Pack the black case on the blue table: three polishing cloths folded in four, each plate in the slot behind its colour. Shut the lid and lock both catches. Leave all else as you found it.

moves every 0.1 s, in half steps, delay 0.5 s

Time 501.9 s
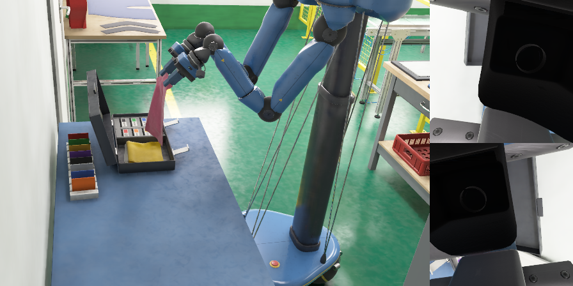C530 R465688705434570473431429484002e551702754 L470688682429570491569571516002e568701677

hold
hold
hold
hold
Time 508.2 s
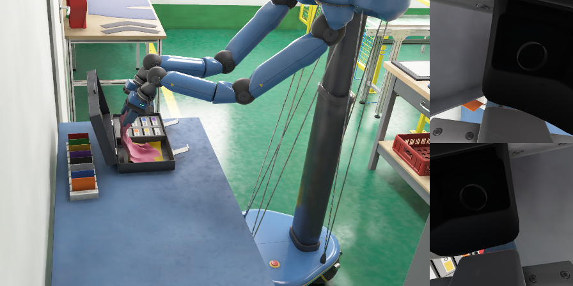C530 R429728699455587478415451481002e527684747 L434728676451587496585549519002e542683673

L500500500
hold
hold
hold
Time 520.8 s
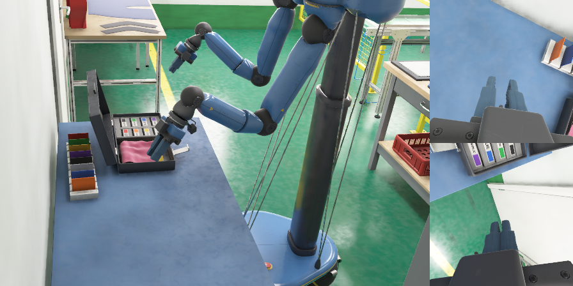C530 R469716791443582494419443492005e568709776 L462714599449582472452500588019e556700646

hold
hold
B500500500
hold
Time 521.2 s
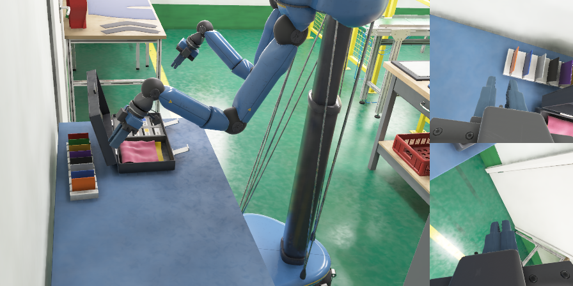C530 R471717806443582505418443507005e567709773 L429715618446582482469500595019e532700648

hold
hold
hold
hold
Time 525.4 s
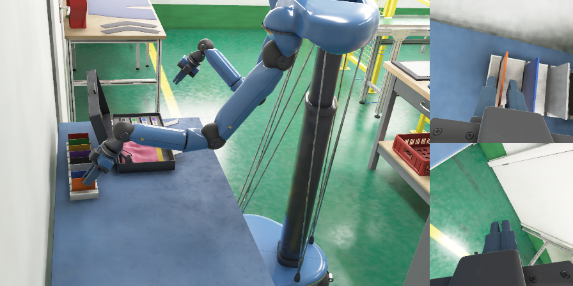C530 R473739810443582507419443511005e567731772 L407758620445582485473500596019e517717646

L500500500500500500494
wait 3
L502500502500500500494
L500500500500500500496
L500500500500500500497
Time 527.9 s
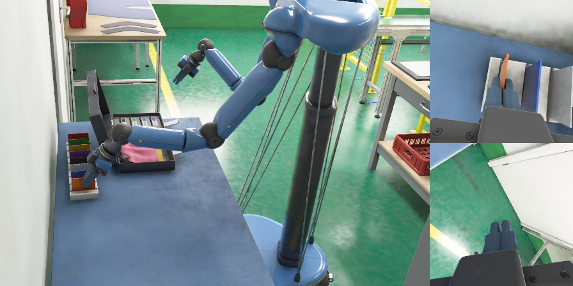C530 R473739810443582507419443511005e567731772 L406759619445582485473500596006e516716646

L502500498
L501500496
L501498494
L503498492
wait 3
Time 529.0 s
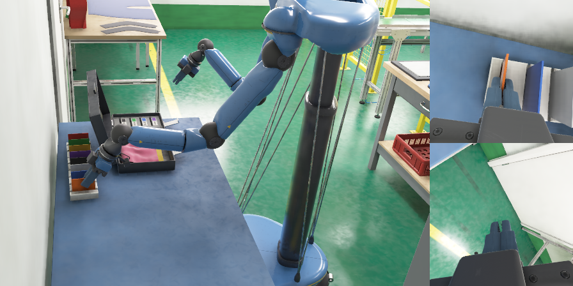C530 R473739810443582507419443511005e567731772 L406759618445582485473499596006e516716646

hold
L500500502
hold
hold
L500492500
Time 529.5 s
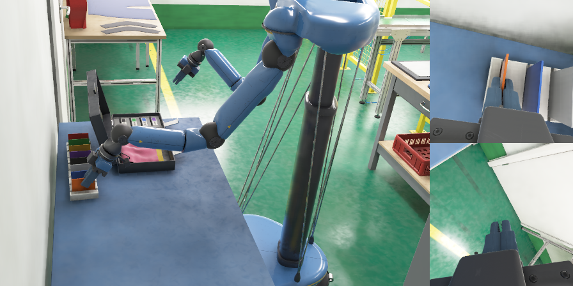C530 R473739810443582507419443511005e567731772 L406759619445582485473500596006e516716646

L500486500
L502480500
L502474500
L504474499
L506474499
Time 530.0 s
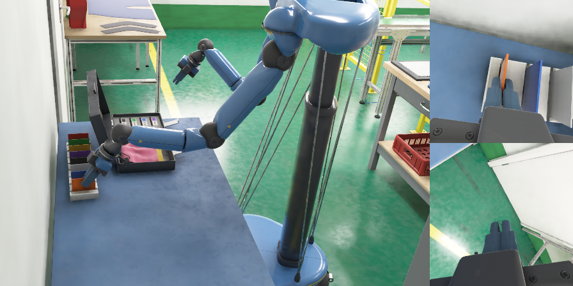C530 R473739810443582507419443511005e567731772 L406759619445582485473500596006e516716646

L506480499
L506484499
L521486503500504500500
L535484508500508500500
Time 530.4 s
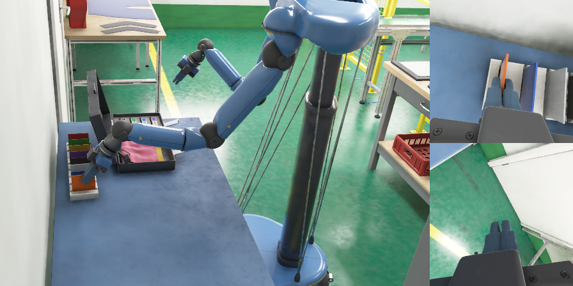C530 R473739810443582507419443511005e567731772 L406755619445582485473500596006e516716646

L552478514500510500500
L567474518500512500500
L573472517500512500500
L569474519500514500500
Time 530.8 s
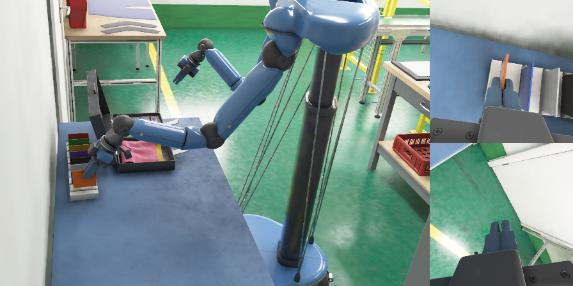C530 R473739810443582507419443511005e567731772 L407751619445582485473500596006e516717646

L555484535500522500500
L543492549500530500500
L537494556500534500500
L538494558502534498500
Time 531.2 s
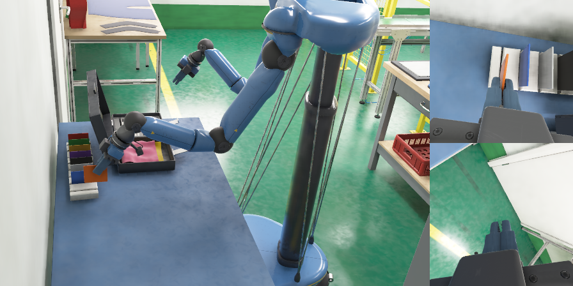C530 R473739810443582507419443511005e567731772 L418746622444582489481500598006e525722647

L538494558502532498500
L537496556500532500500
L537494556500534500500
L536494558500534500500
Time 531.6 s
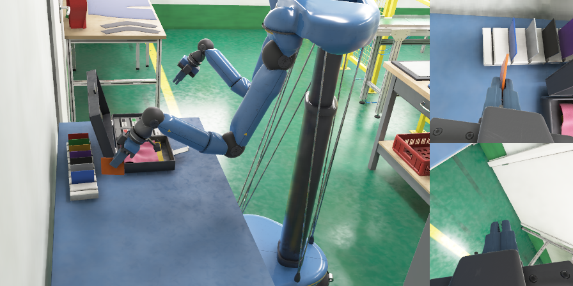C530 R473739810443582507419443511005e567731772 L431742629442582498497500600006e536727649

L520496562500534500500
L505498568502534500500
L497500571502532500500
L495500571500532500500
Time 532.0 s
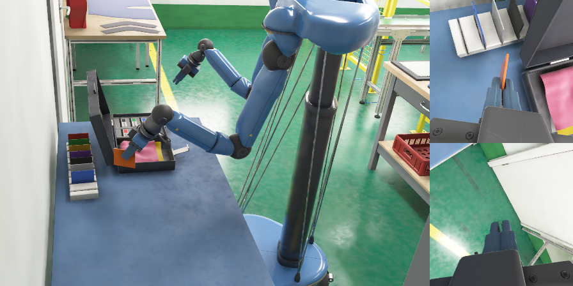C530 R473739810443582507419443511005e567731772 L440741642444582512522500598006e542729652

L497500573500534500500
L497498571500534500500
L497498571502532500500
L497500571502532500500
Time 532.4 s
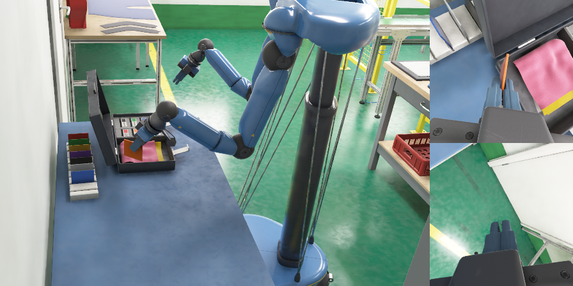C530 R473739810443582507419443511005e567731772 L444740656449582527547500588006e544729653

L497498571500532500500
L497498571500532500500
L491500572500530500500
L487504574500526500500
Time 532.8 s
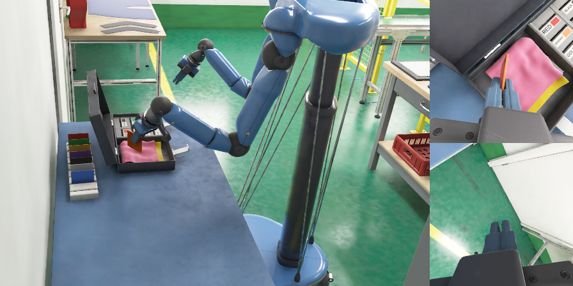C530 R473739810443582507419443511005e567731772 L444740672458582538568501574006e539728655

L483504575500522500500
L483504575500520500500
L484504577502520500500
L484504577502522500500
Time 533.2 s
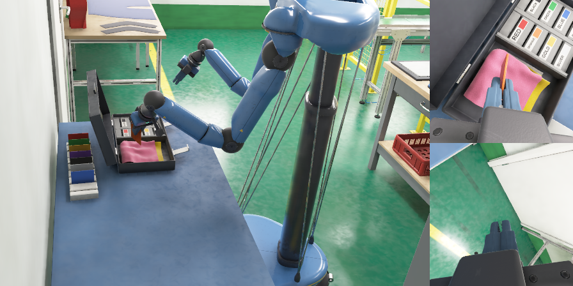C530 R473739810443582507419443511005e567731772 L443740688469582548584500554006e534726658

L483508573500520500500
L486514566500518500500
L490524546500510502500
L495530523
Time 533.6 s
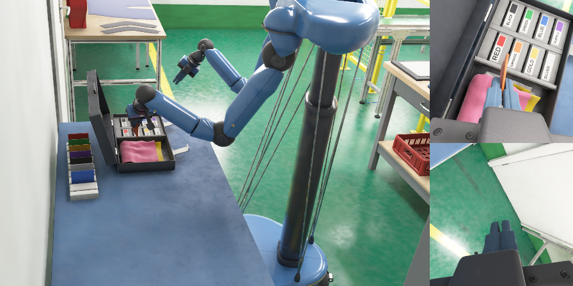C530 R473739810443582507419443511005e567731772 L439741705478582552592500538006e526723664

L499520508
hold
L500500498500500500500
hold
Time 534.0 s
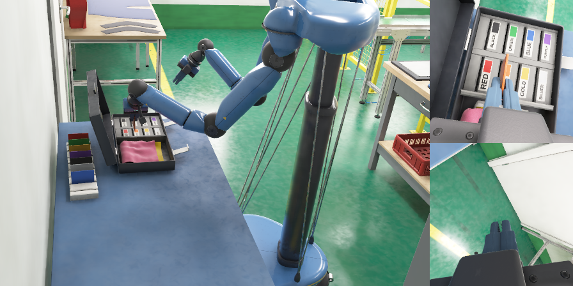C530 R473739810443582507419443511005e567731772 L436744721487582556597499523006e518718670

L500498500
L500500500
L500508500
L498514502
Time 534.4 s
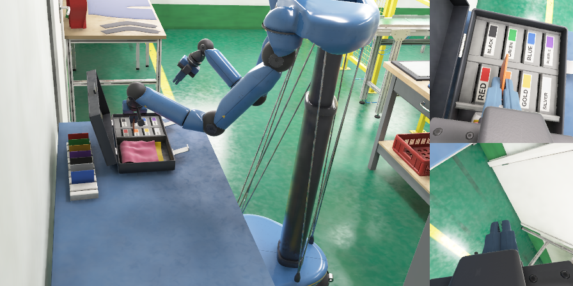C530 R473739810443582507419443511005e567731772 L435748725487582556598500522006e518717671

L498518502
L500518500
L500516500
L500514500
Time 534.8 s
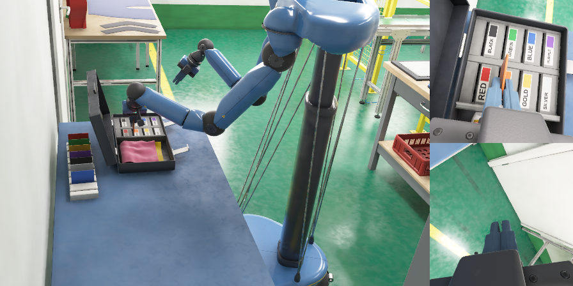C530 R473739810443582507419443511005e567731772 L435749725487582556598500522006e518717671

L500512500
L502516500
L502520500
L500522502
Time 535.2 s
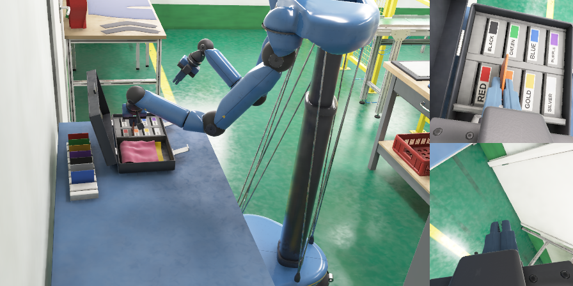C530 R473739810443582507419443511005e567731772 L435753725487582556598500522006e518717671

L501522504
L501522508
L499520508
hold
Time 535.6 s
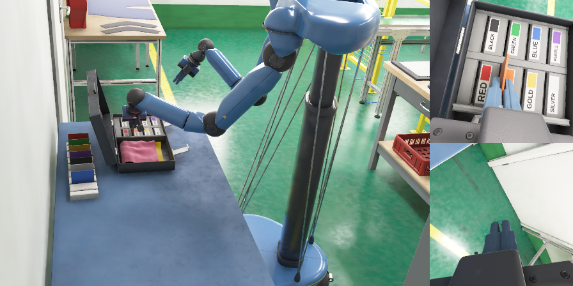C530 R474739810443582507419443511005e567731772 L435754724487582556598501522006e518718671

L501514510
L501512510
hold
hold
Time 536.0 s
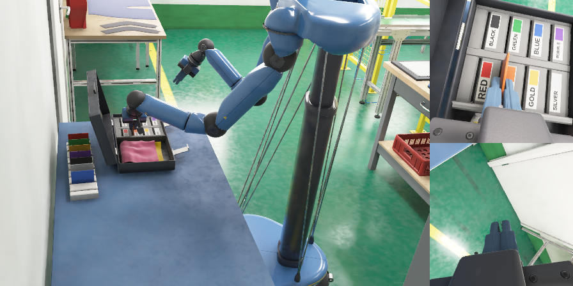C530 R474739810443582507419443510005e567731772 L435756724487581556597501522007e519718670

L501502506
L502494504
L501486504
L500478502
L502472500
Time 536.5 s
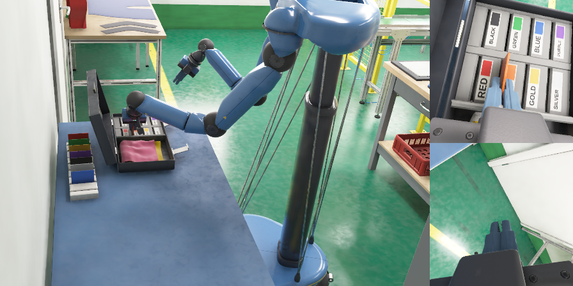C530 R474739810443582507419443511005e567731772 L435757724487582556598501522006e519718671

L502474500
L500480502
L498488502
L498494502
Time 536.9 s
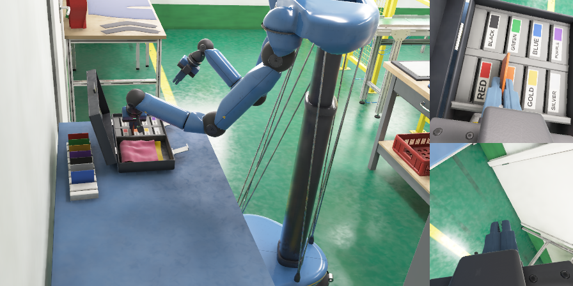C530 R473739811443582507419443511005e567731772 L434755725487582556598500522006e519718671

hold
hold
hold
L500504500494500499500
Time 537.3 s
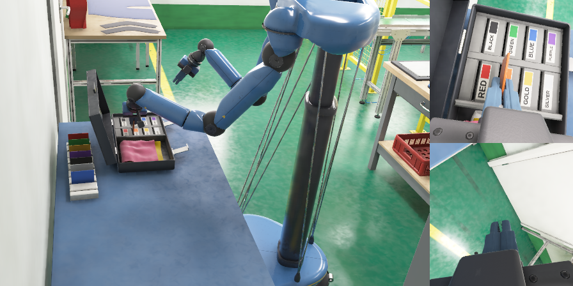C530 R473739810443582507419443511005e567731772 L435750725487582556598500522006e518717671

L500510500485500496500
L500510500481500496500
L502510500483500496500
L502504498490500497500
hold
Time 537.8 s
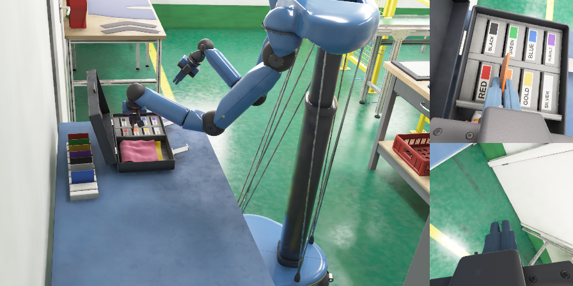C530 R473739810443582507419443511005e567731772 L435749725487582556598500522006e518717671

L502500500
hold
L500500500
hold
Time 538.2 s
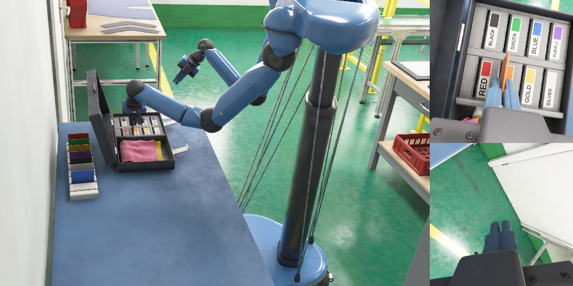C530 R473739810443582507419443511005e567731772 L435752725490588545598500522006e515715674

L500502500
L498506500
L498508500
L500510500
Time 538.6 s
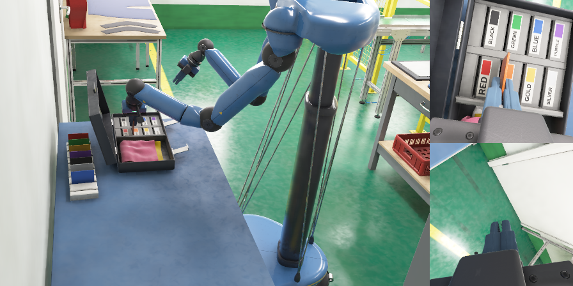C530 R473739810443582507419443511005e567731772 L435752725490589544598500522006e515715675

L502512500
L500514500
L500514500
L500514500
L500514500
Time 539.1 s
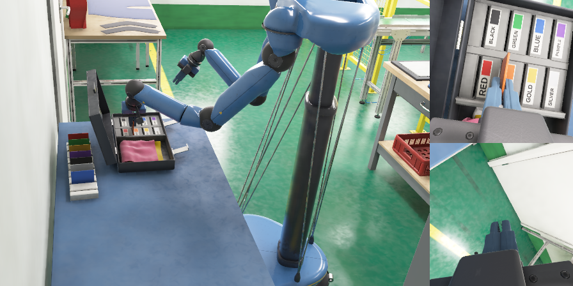C530 R473739810443582507419443511005e567731772 L434753725490589544598500522006e515715675

L500514500
L502510500
hold
hold
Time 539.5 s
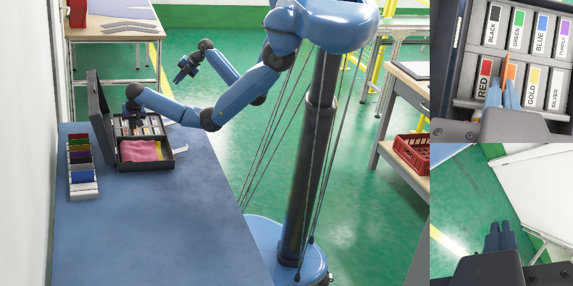C530 R473739810443582507419443511005e567731772 L434756725490589544598500522006e515715674

L500502500
L500504500
L500504500
L500504500
